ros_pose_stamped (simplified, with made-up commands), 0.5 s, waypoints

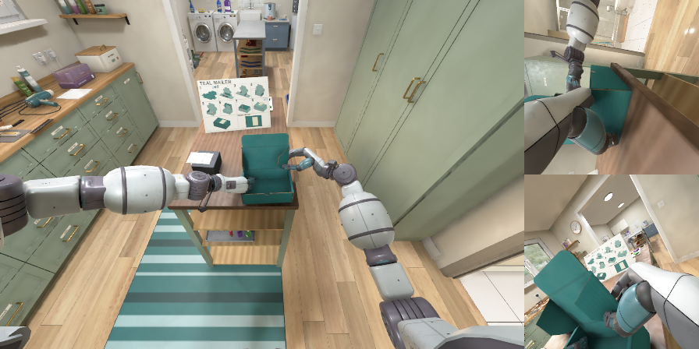R 709 -103 975, 6 92 -38, 99 -2 12, 18, tips 22 42 151, 29 79 153, 6 81 153. L 681 89 877, 75 -14 -65, 9 99 -10, 4, tips 21 -50 152, 29 -74 154, 6 -74 154. Base. Head 0 47. Camera 107 -1 1547, 68 0 -73, 0 -100 0
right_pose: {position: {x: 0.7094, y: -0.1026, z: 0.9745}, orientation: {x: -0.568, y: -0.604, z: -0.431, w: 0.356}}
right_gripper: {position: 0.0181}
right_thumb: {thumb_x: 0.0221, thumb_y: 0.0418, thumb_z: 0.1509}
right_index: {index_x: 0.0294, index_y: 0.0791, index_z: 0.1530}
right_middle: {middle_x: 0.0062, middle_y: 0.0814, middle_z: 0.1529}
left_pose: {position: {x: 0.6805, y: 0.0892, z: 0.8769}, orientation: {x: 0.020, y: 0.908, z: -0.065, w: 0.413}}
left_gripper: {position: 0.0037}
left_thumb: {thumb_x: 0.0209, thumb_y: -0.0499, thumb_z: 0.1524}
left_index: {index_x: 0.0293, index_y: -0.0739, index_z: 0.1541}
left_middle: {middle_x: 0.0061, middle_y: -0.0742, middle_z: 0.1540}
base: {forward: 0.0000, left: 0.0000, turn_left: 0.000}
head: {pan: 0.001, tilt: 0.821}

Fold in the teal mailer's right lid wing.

right_pose: {position: {x: 0.7134, y: -0.0926, z: 0.9705}, orientation: {x: -0.569, y: -0.604, z: -0.430, w: 0.356}}
right_gripper: {position: 0.0000}
right_thumb: {thumb_x: 0.0233, thumb_y: 0.0573, thumb_z: 0.1464}
right_index: {index_x: 0.0295, index_y: 0.0634, index_z: 0.1493}
right_middle: {middle_x: 0.0063, middle_y: 0.0729, middle_z: 0.1517}
left_pose: {position: {x: 0.6835, y: 0.0900, z: 0.8683}, orientation: {x: 0.022, y: 0.900, z: -0.060, w: 0.431}}
left_gripper: {position: 0.0000}
left_thumb: {thumb_x: 0.0239, thumb_y: -0.0726, thumb_z: 0.1431}
left_index: {index_x: 0.0289, index_y: -0.0587, index_z: 0.1485}
left_middle: {middle_x: 0.0061, middle_y: -0.0679, middle_z: 0.1510}
base: {forward: 0.0001, left: -0.0001, turn_left: 0.000}
